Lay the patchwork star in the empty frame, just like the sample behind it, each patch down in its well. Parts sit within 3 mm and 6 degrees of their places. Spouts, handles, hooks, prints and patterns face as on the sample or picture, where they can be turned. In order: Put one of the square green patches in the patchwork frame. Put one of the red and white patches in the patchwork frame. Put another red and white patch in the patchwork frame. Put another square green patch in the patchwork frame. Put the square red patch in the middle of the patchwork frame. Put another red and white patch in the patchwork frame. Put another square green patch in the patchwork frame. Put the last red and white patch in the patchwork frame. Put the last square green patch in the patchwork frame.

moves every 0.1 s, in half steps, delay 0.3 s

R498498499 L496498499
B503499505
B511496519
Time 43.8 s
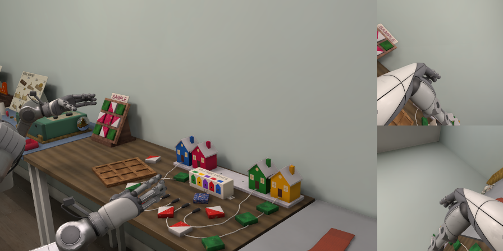C517 R459627518537494593585462463103t509490633i525612635m507613635r489613631e337660468 L383603677589497454455512411104t509510633i525388635m507387635r489387631e277679684

L499500502 B521492537
B530489552
B536487561
B536487562
B533488556
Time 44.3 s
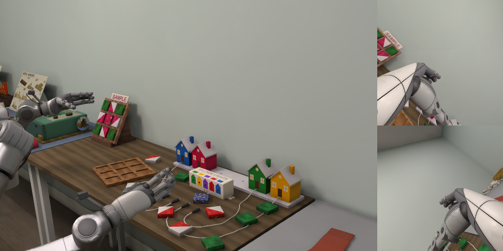C517 R471627537528493596588462472103t509490633i525612635m507613635r489613631e354660475 L379603687593497463464512408104t509510633i525388635m507387635r489387631e273679684

B526491545
B516494528
hold
R493496493
hold
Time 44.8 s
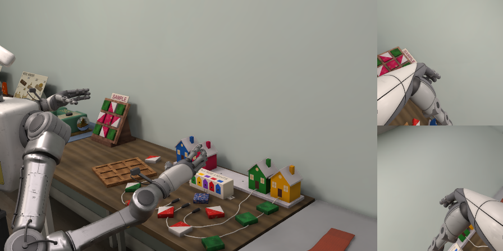C517 R489627578510494599592462488103t509490633i525612635m507613635r489613631e384660494 L372603709598497481481511402104t509510633i525388635m507387635r489387631e267679685

hold
hold
hold
hold
hold
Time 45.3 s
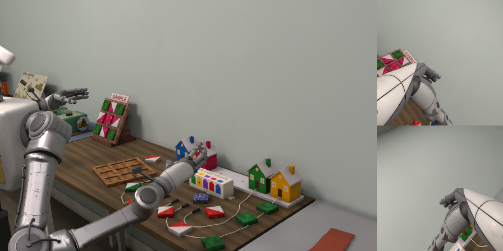C517 R489627576510494599592462488103t509490633i525612635m507613635r489613631e384660494 L372603708598497481481512402104t509510633i525388635m507387635r489387631e267679685

hold
Ri498500500m499486499r500495501
Ri495500500m498458489r499471498
Ri493500500m499441463r499437474
Ri494500499m501454449r500440447
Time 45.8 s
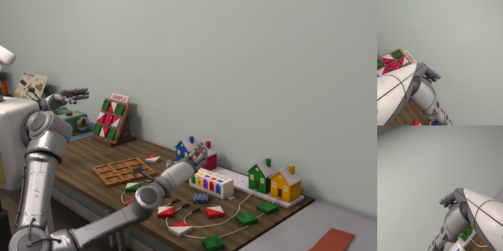C517 R489627576510494599592462488103t509490633i524612635m506609635r489612632e384660494 L372603708598497481481512402104t509510633i525388635m507387635r489387631e267679685

Rm501480460r506468450
Rr502494469
Rr500500490
Rr500500495
hold
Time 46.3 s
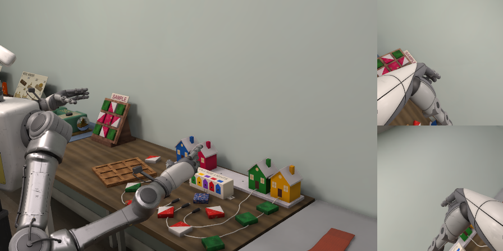C517 R489627576510494599592462488071t509490633i517608636m506547581r490543577e384660494 L372603708598497481481512402104t509510633i525388635m507387635r489387631e267679685

Li498500500m499513500r500505501
Li495500500m498542489r499529498
Li493500500m500559463r499563474
Li494500500m501546449r500560447
Lm502520460r505532450
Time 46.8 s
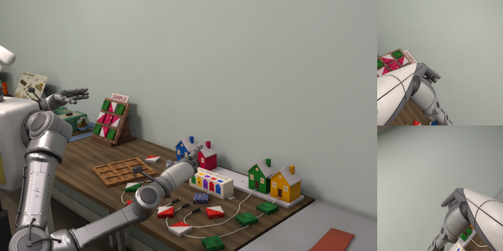C517 R489627576510494599592462488071t509490633i517608636m506547581r490543572e384660494 L372603708598497481481512402096t509510633i523388635m505407634r488398632e267679685

Lr502507472
Lr500502491
Lr500500494
hold
hold
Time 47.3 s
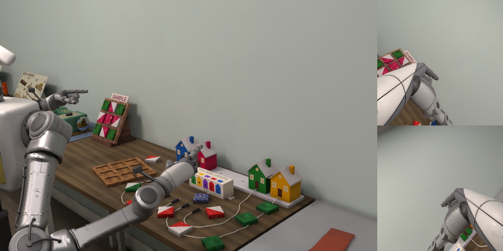C517 R489627576510494599592462488071t509490633i517608636m506547581r490543572e384660494 L372603708598497481481512402074t509510633i517388634m506453581r490458576e267679685

R498508499t501504501i500501500 L498506499t501496500i500506501
R498518496497500501500t501507501i500498500 L498518499t501493501i499510501
R502528490493498503500t502509501i500494500 L504532501501500503500t501491501
R508536479488498504500t502510500i500491500 L512542501501500506500t501494500i500506500
R512540469479496505500t500503500i500497500m501500499r500500499 L528552502502502511500i500505500
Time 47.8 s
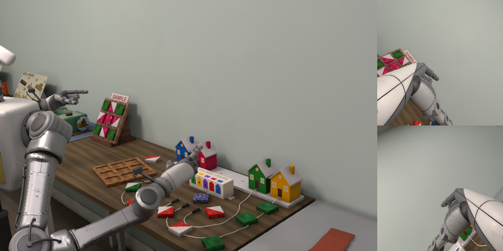C517 R489630576510495599592462489064t510496634i517606636m506547581r490543572e384660494 L372606708598497481481512402064t510505634i516396635m506453581r489457572e266679684

R516542463473496508500t500517501i500483501m501500497r500500497 L543556505501502516500t500497500
R519542455467494509500t500500499i500500499m500499500r499500500 L558562511502502521500m500500499
R523544450463494511500t500499499i500502499m500500501r500500501 L568564511502502526500t500491501i500508501m500500498r500500499
R524542448463494511500t500514499i501488499m500500499r500500499 L572562511503504527500t500499500i500501500m500501500r500500499
R524540451463494511500t500499500i500501500m500500501r500500501e537406467 L574560512504504529500t499500500i501501500e551484528
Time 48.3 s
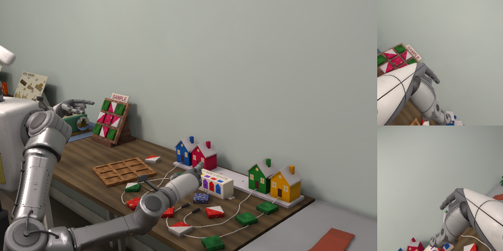C517 R492641568506515599594466499043t512509635i517591637m507547579r489543570e387645484 L381619710597509479479511403055t511498634i516402635m506453581r489457572e267680682

R523538453463494511500m500500501r500500501e535432481 L573558514504502529500t500501499i500496499m500500501r500500501e558482528
R523538453463494511500e532460493 L576556514504502529500i500498500e560478529
R524540451463494511500e533476498 L576554514504502529500
R523542450462494510500e534476500 L576554514504502529500
R523542450463494511500e538478502 L577554512502502528500
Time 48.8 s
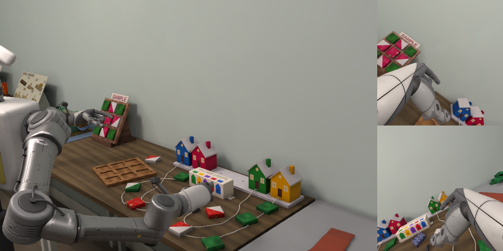C517 R500655553497550587597480516050t511505634i517597636m507547580r489543572e396625477 L404639713590536477473507404051t511495634i516403635m506453581r489457572e280676690

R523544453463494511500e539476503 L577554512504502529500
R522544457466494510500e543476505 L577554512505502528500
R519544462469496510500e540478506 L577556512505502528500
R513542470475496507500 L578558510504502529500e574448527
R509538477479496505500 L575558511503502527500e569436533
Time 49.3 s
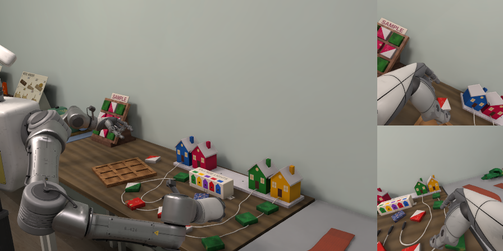C517 R506669540486574566597496525051t511505634i517597636m507547581r489543572e406619478 L425655717577559476469502405051t511495634i516403636m506453581r489457572e298668696

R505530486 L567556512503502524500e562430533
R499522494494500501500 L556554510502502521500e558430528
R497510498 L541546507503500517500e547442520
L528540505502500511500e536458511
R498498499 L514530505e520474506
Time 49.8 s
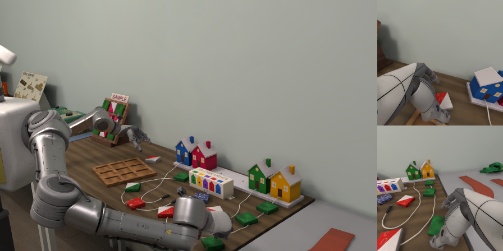C517 R508678536482580557596503526051t511505634i517597636m507547581r489543572e412617479 L441671719563574476467498406051t511495634i516403636m506453581r489457572e315653704

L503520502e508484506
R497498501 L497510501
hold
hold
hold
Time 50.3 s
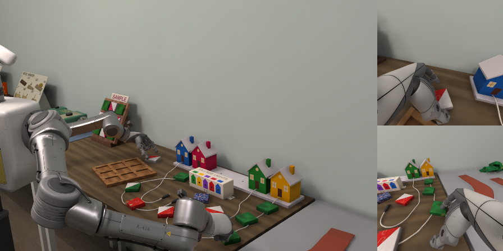C517 R508679536482581556596503526051t511505634i517597636m507547581r489543572e412617479 L445679721559577477467497406051t511495634i516403636m506453581r489457572e319646706

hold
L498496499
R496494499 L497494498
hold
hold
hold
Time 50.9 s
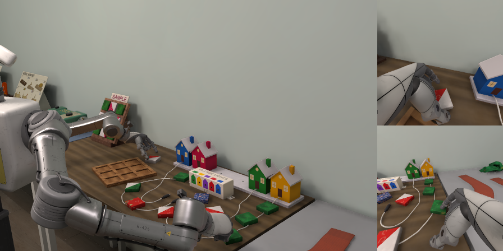C517 R508678536482581556596503526051t511505634i517597636m507547581r489543572e412617479 L445678720559577477467497406051t511495634i516403636m506453581r489457572e319646706

R500492500
R503486502
R515482510500498500500
R529484518
R542490527500496500500
R550498533500496500500
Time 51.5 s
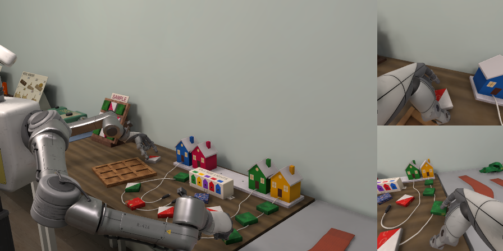C517 R509676537482581556596503527051t511505634i517597636m507547581r489543572e414616480 L445678720559577477467497406051t511495634i516403636m506453581r489457572e319646706

R545504529498496499500
R536508522
R520510514501498498500
R508510506
R499506502
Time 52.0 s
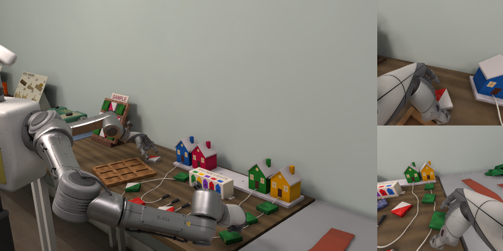C517 R520676543480581555595503530051t511505634i517597636m507547581r489543572e427617485 L445678720559577477467497406051t511495634i516403636m506453581r489457572e319646706

R497502501
hold
hold
R498508499t500501500i500499500
R498520499t501504500i500496500
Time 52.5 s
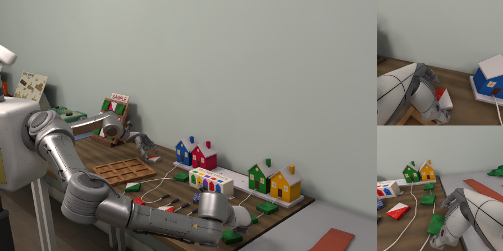C517 R522678545480580556595503531051t511505634i517597636m507547581r489543572e428619487 L445678720559577477467497406051t511495634i516403636m506453581r489457572e319646706

R498524499t501507500i499493500
R497520501498502499500t502510500i500490500
R497512501t502510500i500489500
R497504498t501510500i500490500
Rt500502500i500497500m500500499r500500499
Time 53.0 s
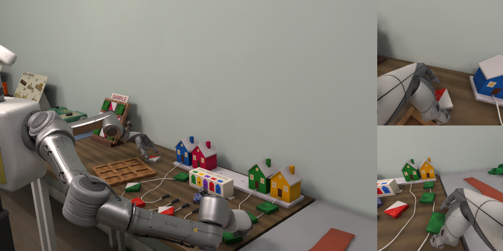C517 R523683545480581556595503531043t512510634i516592636m507547581r489543572e428622487 L445678720559577477467497406051t511495634i516403636m506453581r489457572e319646706

Rt500506499i501493499m500500497r500500497
Rt500511498i501487498m500500496
Rt500512498i501487498r500500497
Rt501515498i501485498m500500497r500500497
Rt501515499m500500497r500500497
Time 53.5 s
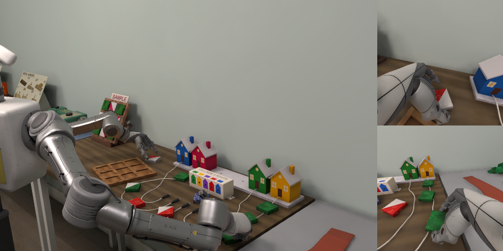C517 R523684545481581555595502530033t513516634i517584636m507547578r489543570e428622487 L445678720559577477467497406051t511495634i516403636m506453581r489457572e319646706

Rt500515499m500500497r500500497
Rt500515498m500500497r500501497
R497496501t500514498m500500497r500501497
R497490501t500514498m500500497r500501497
R497480501500498500500t500514498m500500497e504494501
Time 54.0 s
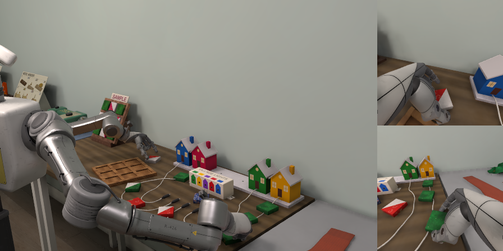C517 R522684545481581555595503530032t513517634i516584636m507547573r489544565e428622487 L445678720559577477467497406051t511495634i516403636m506453581r489457572e319646706

R493466507500496500500t500514498m500501497r500501498e499484497
R483456517500494500500t500514498e499478494
R467454533500488500500t500514498r500502499
R452458547500480500500t500514498
R443464561502474501500t500514498
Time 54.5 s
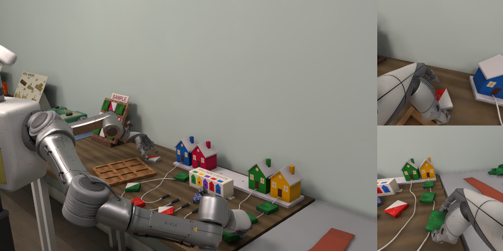C517 R522679546479581555595503532032t513517634i516584636m507548568r489545561e428619486 L445678720559577477467497406051t511495634i516403636m506453581r489457572e319646706

R435470569502470501500t500514498
R431474574502470501500t500514498
R430478573502470501500t500514498
R429482575502468501500t500514498e514498507
R430484576500468500500t500514498
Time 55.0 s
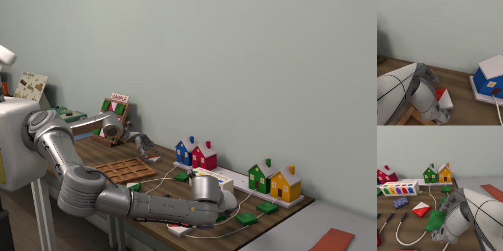C517 R506670563467581548585503553032t513517634i516584636m507548568r489547560e427611485 L445678720559577477467497406051t511495634i516403636m506453581r489457572e319646706

R430486576500468500500t500514498
R430488576502470501500t500514498
R429490577502470501500t500514498
R430490576502468501500t500514498
R429492575502468501500t500514498e543506530
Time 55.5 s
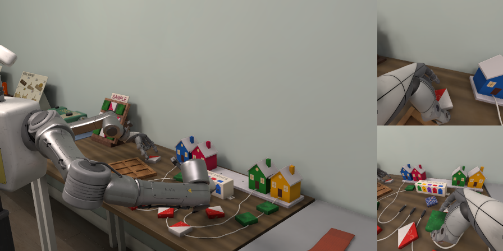C517 R489666580456581538569503573032t513517634i516584636m507548568r489547560e432609487 L445678720559577477467497406051t511495634i516403636m506453581r489457572e319646706

R429492577501470498500t500514498
R429494575501470498500t500514498
R429496575502470501500t500514498
R430496576502470501500t500514498
R429496577500470500500t500514498
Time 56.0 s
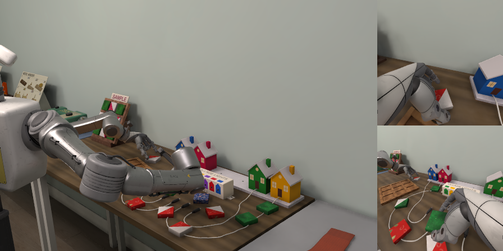C517 R470665600447581525546503589032t513517634i516584636m507548568r489547560e443607495 L445678720559577477467497406051t511495634i516403636m506453581r489457572e319646706

R428498576500470500500t500514498
R428500576502470501500t500514498e568496581
R428500576503470499500t500514498e568496588
R428500576501470498500t500514498e568488598
R435502569501474498500t500514498e558488596 Le506498499
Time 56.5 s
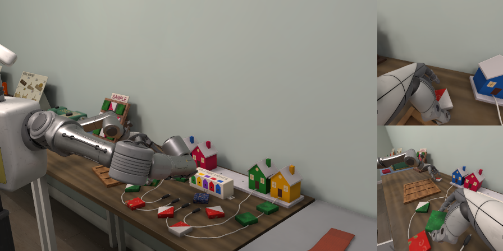C517 R451665620442581508519503598032t513517634i516584636m507548568r489547560e460604512 L445678720559577477467497406051t511495634i516403636m506453581r489457572e319646706

R442502562501476498500t500514498e547516586 Le503498499
R442504562502476501500t500514498
R437506570502474501500t500514498
R430508576502472501500t500514498
R429510577501470498500t500514498
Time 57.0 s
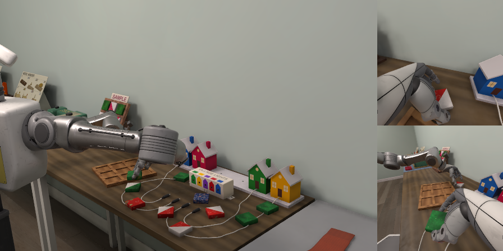C517 R432667639442581492490503599032t513517634i516584636m507548568r489547560e474607535 L445678720559577477467497406051t511495634i516403636m506453581r489457572e319646706

R429514575501472498500t500514498
R434518566501474498500t500514498
R445520554501478498500t500514498e493562595
R457524541501484498500t500514498
R472526527502490501500t500514498
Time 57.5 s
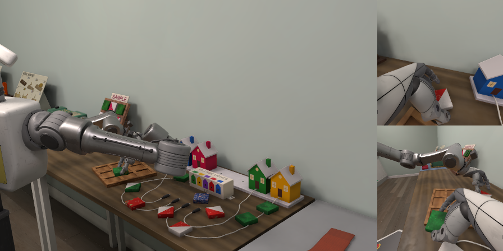C517 R415671658446581477465503593032t513517634i516584636m507548568r489547560e479627566 L445678721559577477467497406051t511495634i516403636m506453581r489457572e319646706

R485524511t499514498
R493516503501498498500t499514498
R497506501501500498500t499514498
Rt499514498
R498498499t499514498
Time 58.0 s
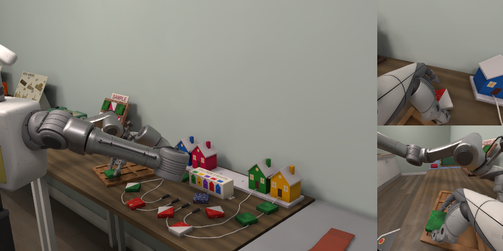C517 R409677665448581473456502590032t513517634i516584636m507548568r489547560e476636577 L445678720559577477467497406051t511495634i516403636m506453581r489457572e319646706

Rt499514498
Rt499514498
Rt499514498
R498504496t499514498
R498512496t499514498
R499514497t499514498
R498512499t499514498
